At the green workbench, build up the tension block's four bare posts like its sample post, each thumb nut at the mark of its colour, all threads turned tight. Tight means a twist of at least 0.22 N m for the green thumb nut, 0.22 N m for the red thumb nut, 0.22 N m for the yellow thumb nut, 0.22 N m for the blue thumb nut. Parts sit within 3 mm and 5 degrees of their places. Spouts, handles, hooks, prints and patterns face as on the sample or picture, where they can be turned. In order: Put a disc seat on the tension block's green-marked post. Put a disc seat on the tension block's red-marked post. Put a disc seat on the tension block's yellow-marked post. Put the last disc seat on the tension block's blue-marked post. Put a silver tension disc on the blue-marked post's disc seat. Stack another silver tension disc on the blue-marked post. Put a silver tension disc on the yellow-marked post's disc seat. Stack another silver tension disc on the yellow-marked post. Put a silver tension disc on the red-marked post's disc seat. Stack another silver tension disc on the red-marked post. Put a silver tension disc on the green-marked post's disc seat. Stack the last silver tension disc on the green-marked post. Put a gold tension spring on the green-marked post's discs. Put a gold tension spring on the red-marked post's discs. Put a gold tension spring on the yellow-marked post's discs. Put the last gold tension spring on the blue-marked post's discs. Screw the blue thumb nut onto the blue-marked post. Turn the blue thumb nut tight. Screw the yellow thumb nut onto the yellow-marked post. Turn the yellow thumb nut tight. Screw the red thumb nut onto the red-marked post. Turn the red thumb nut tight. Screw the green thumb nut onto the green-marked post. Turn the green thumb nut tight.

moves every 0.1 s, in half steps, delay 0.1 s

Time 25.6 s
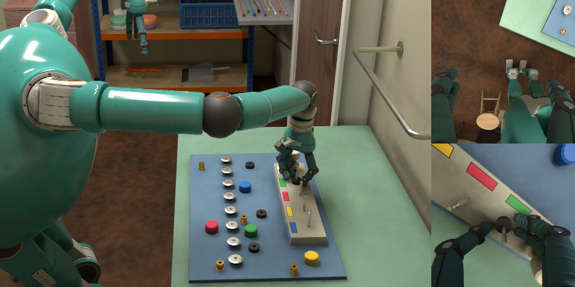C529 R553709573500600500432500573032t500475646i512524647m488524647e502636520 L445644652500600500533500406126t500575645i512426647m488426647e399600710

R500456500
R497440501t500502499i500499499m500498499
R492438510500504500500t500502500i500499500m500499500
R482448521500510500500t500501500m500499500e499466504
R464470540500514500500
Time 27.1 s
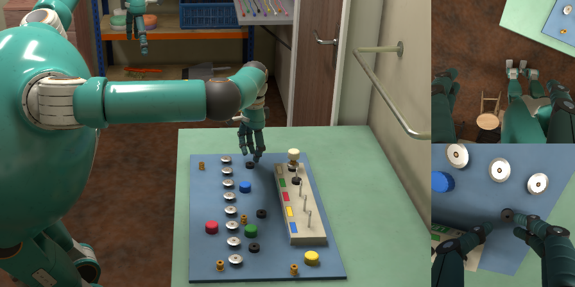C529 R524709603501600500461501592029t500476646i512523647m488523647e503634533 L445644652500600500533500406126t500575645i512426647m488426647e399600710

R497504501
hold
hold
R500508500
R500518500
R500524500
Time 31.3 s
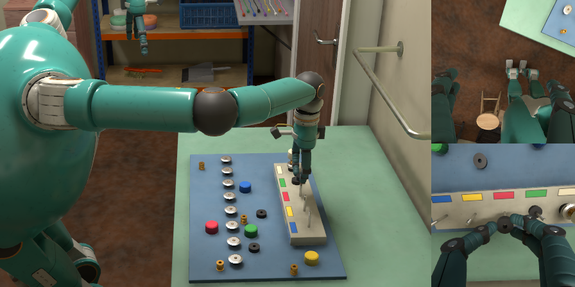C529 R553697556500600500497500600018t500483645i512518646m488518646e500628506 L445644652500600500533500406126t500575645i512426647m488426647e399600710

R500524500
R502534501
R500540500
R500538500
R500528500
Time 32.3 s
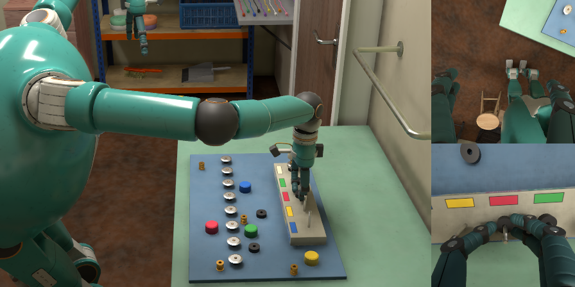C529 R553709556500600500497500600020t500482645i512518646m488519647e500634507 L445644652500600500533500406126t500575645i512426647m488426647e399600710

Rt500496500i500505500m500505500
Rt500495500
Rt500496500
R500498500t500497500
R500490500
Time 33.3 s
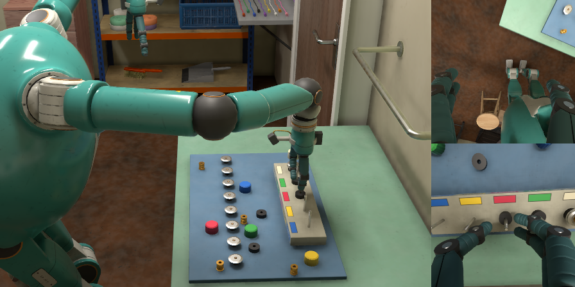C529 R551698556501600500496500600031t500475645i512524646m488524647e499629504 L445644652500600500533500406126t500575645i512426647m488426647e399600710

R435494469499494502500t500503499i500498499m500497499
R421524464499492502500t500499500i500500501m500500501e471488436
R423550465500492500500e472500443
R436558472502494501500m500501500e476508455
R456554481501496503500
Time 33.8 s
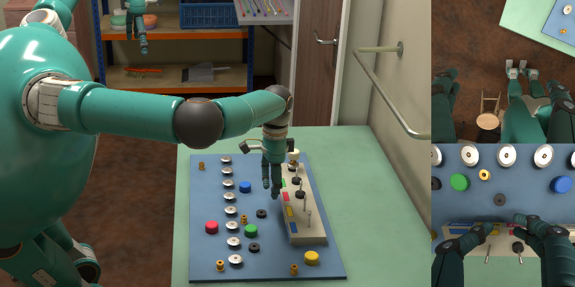C529 R532703547501600500489500599029t500477645i512523647m488522647e493625488 L444644652500600500533500406126t500575645i512426647m488426647e399600710

R478540490499496502500
R491522497
R498506499
hold
hold
R500510500
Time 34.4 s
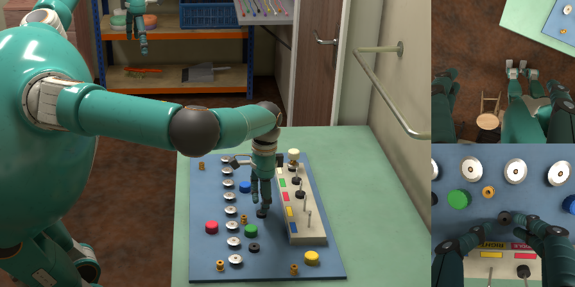C529 R528710545500600500487500599029t500476645i512523647m488522646e491628485 L445644652500600500533500406126t500575645i512426647m488426647e399600710

R500518500
R500524500
R500524500t500503500i500497499m500497500
R500522500t500502500m500498500
R500514500m500498500
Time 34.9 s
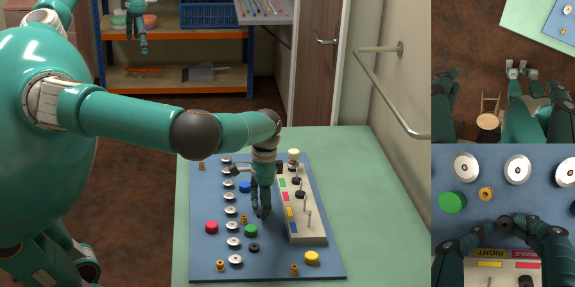C529 R528715545499600500487500599027t500478645i512521647m488521646e492630486 L445644652500600500533500406126t500575645i512426647m488426647e399600710

R500506500t500501500i500498500m500499500
Rt500504499i500496499m500497499
Rt500505499i500496499m500496499
Rt500507498i500494499m500495499
Rt500506498i500494499m500495499
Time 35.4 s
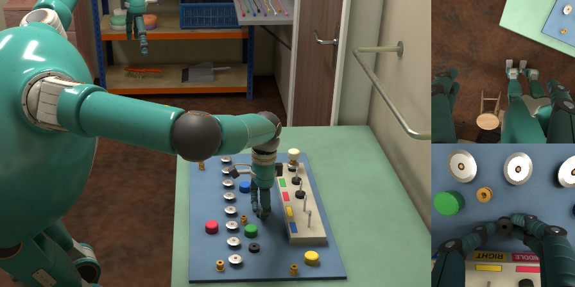C529 R528716545499600500487500599020t500482644i512519646m488518646e492631486 L445644652500600500533500406126t500575645i512426647m488426647e399600710

hold
Ri500493499m500495499
R500492500t500505499
R503480499
R518462496500502500500t500506498
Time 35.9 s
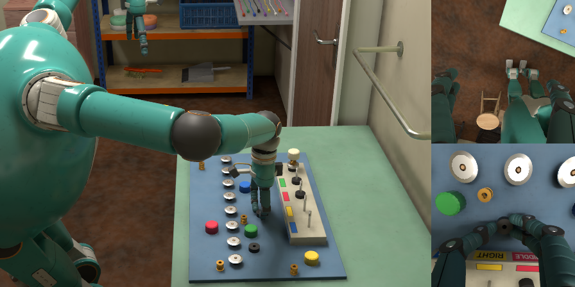C529 R528715545499600500487500599017t500482644i512516646m488516646e492630486 L445644652500600500533500406126t500575645i512426647m488426647e399600710

R536450494500504500500t500507498m500495499
R555440490500506500500i500494498
R571432488500508500500
R578436486500508500500
R575446487500508500500
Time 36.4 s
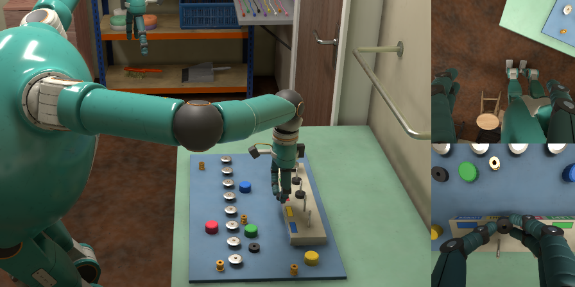C529 R542699542499600500492500600016t500483645i512516646m488516646e492626488 L445644652500600500533500406126t500575645i512426647m488426647e399600710

R559470490500508500500
R543494493
R523506496499502497500
R507510498
hold
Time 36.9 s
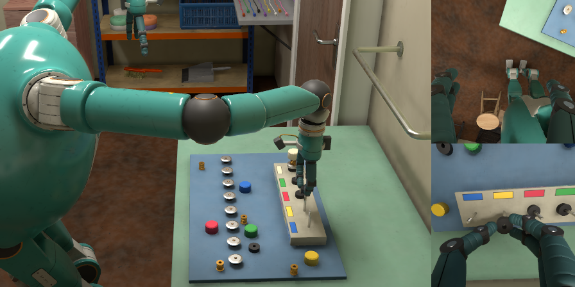C529 R554695540500600500497500600016t500483645i512516646m488516646e496626495 L445644652500600500533500406126t500575645i512426647m488426647e399600710

hold
hold
R500504500
R500508500
R500512500
R500516500
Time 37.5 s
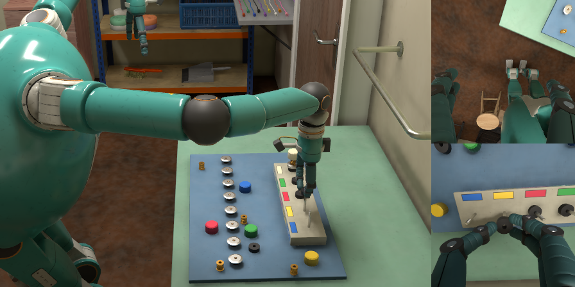C529 R554696540500600500497500600016t500483645i512516646m488516646e496627495 L445644652500600500533500406126t500575645i512426647m488426647e399600710

R500526500
R500536500
R500540500e502510505
R500538500
R500528500
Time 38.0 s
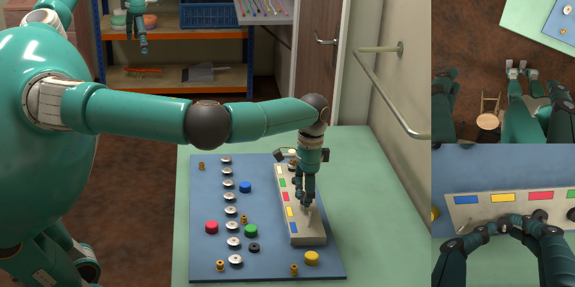C529 R554704540500600499497501600016t500483645i512516646m488516646e497630496 L445644652500600500533500406126t500575645i512426647m488426647e399600710

R498520499t500505498i500495498
R500510500t500502500i500498500m500498500
R500506500t500499500i500501500m500501500
Rt500498500i500502500m500502500
Rt500497500i500504500m500504500
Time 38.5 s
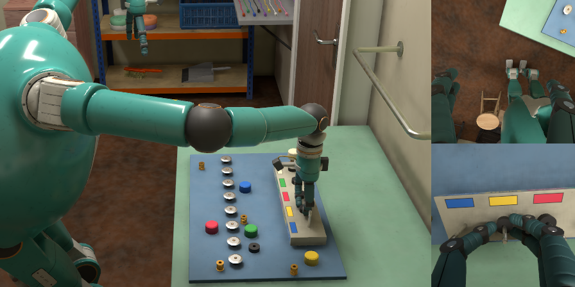C529 R554709540500600500497500600018t500482645i512517647m488517647e497632496 L445644652500600500533500406126t500575645i512426647m488426647e399600710

Rt500496500i500505500m500505500
Rt500495500i500506500m500506500
Rm500504500
hold
R500490500
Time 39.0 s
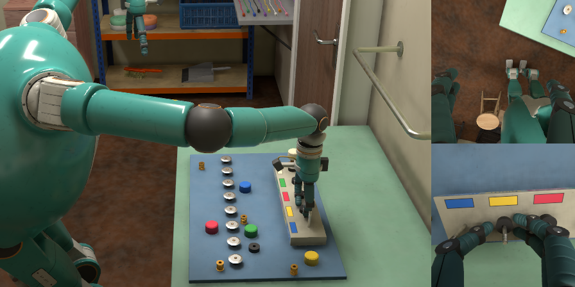C529 R554709540500600500497500600030t500476645i512523647m488523646e497632496 L445644652500600500533500406126t500575645i512426647m488426647e399600710

R500482500
R500478500
R500482500t500499500
R500482500500492500500t500503499i500497499m500497499
R500480500500484500500t500501501i500498500m500499500
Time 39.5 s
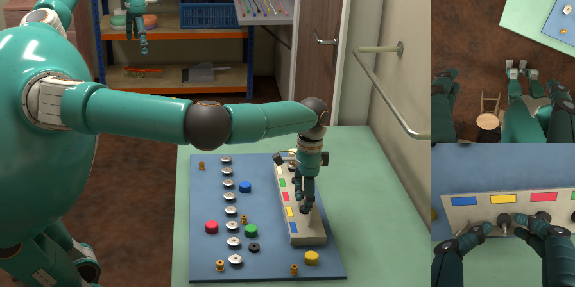C529 R554705540500600500497500600032t500475645i512524647m488524647e496630496 L445644652500600500533500406126t500575645i512426647m488426647e399600710

R499480497500474500500t500502500i500498500m500498500
R497482497500468500500t500505499i500496499m500496499
R494486493500464500500t500499500i500501500m500500501
R490488492500462500500i500501500m500501500
R485490488499462502500t500497501
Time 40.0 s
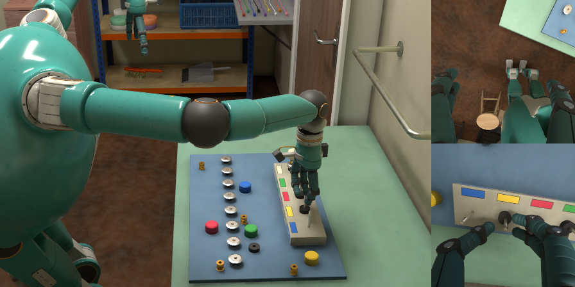C529 R553700540501600500472500596025t500479644i512521646m488521646e496628494 L445644652500600500533500406126t500575645i512426647m488426647e399600710

R484492486499464502500m500501500
R481496482500464500500
R477498481500464500500
R475500480500464500500
R474502478500464500500
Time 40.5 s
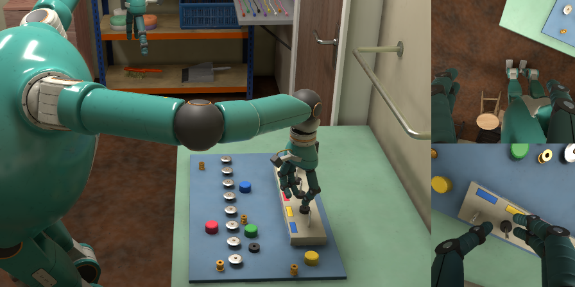C529 R548698535500600500441501580029t500476645i512522646m488522646e492626488 L445644652500600500533500406126t500575645i512426647m488426647e399600710

R474504478500464500500
R475504480500464500500
R476506478499464502500
R474508478499462502500
R474508478500462500500
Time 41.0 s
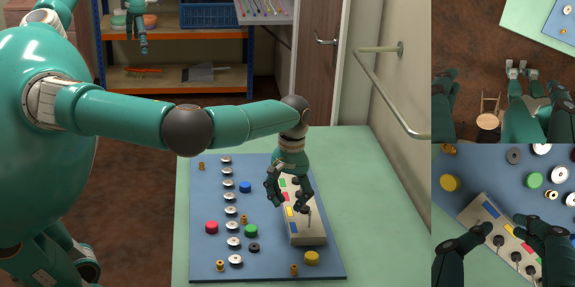C529 R541699530501600500417501556029t500476645i512522646m488522646e488625480 L445644652500600500533500406126t500575645i512426647m488426647e399600710

R476508478500464500500
R476510478500464500500
R475510480500464500500
R475510480500464500500
R476510478502464501500
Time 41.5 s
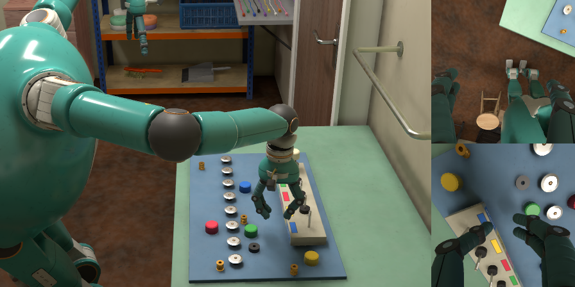C529 R534702524501600500403501523029t500476645i512522646m488522646e482624474 L445644652500600500533500406126t500575645i512426647m488426647e399600710

R476512478499464502500
R475512480500464500500
R477514481500464500500
R477514481500462500500e486488486
R481512482500464500500
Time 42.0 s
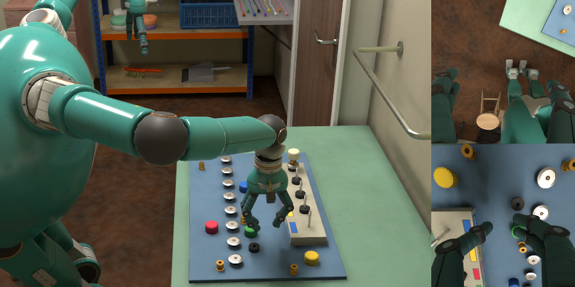C529 R527705518501600500401501489029t500476645i512522646m488522646e477623468 L445644652500600500533500406126t500575645i512426647m488426647e399600710

R482510485500464500500
R484512486500464500500
R487512489499464502500
R490510492500464500500
R491508495500464500500
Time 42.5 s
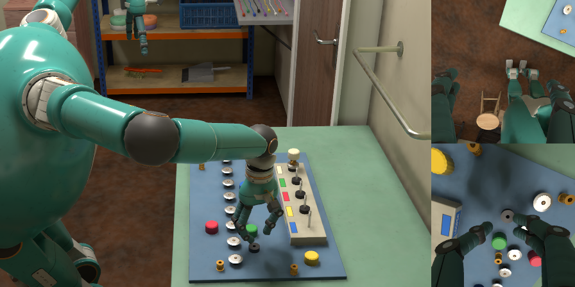C529 R523708514500600501411501455029t500476645i512522646m488522646e474621466 L445644652500600500533500406126t500575645i512426647m488426647e399600710

R495506496500470500500
R499506497500480500500
R501504498500490500500
R500500500
hold
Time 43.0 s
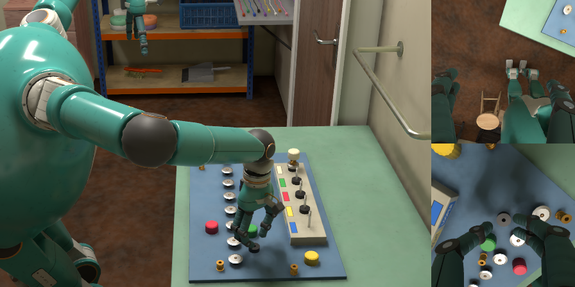C529 R522710513500600501423501436029t500476645i512522646m488522646e473621465 L445644652500600500533500406126t500575645i512426647m488426647e399600710

hold
R500510500
R501518503
R501524503
R500524500t500503500i500497500m500497500
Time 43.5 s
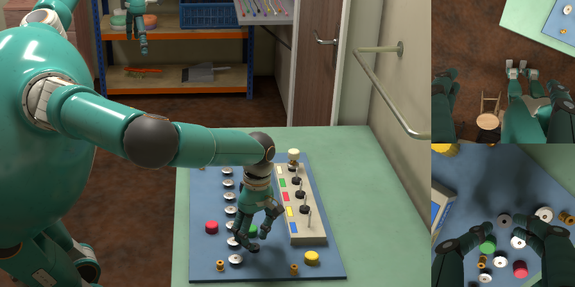C529 R522712513500600501423501436029t500476645i512522646m488522646e473622465 L445644652500600500533500406126t500575645i512426647m488426647e399600710

R501520498i500499500m500498500
R500512500i500498500m500497500
R500506500t500503500i500498500
Rt500506498i500496499m500496499
Ri500496499m500495499
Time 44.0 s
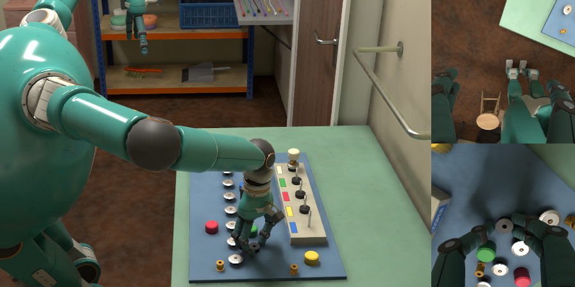C529 R522716513500600501423501436023t500480645i512520646m488520646e474624466 L444644652500600500533500406126t500575645i512426647m488426647e399600710

Rt500507497i500494498m500493498
Rt500506498
R500492500i500494499
R500484500
R502482501500508500500
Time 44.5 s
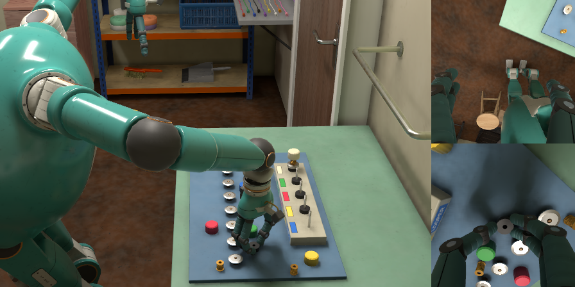C529 R522715513500600501423501436018t500483644i512518646m488517646e474624466 L445644652500600500533500406126t500575645i512426647m488426647e399600710

R506486502500516500500
R509490503500526500500i500494498
R509490503500534500500
R511490504500536500500
R513488505500536500500
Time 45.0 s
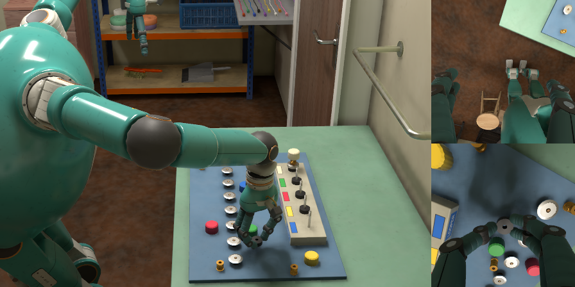C529 R524711514500600501411501454017t500483644i512517646m488517646e474623466 L445644652500600500533500406126t500575645i512426647m488426647e399600710

R515488506500536500500
R518488504500536500500
R519486507500538500500
R519484507500536500500e511496511
R521486508500536500500e514496514
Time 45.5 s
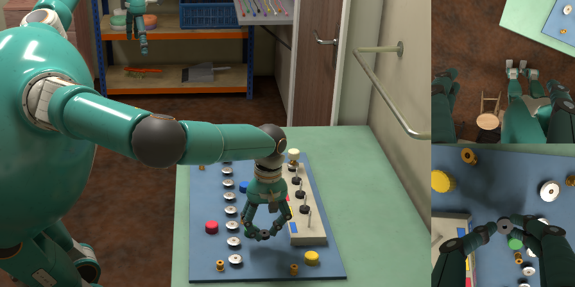C529 R528708515500600501401500487017t500483644i512517646m488517646e476623468 L445644652500600500533500406126t500575645i512426647m488426647e399600710

R521486508500536500500
R521486506500536500500
R523484506500538500500
R521486508500538500500
R521486508500536500500
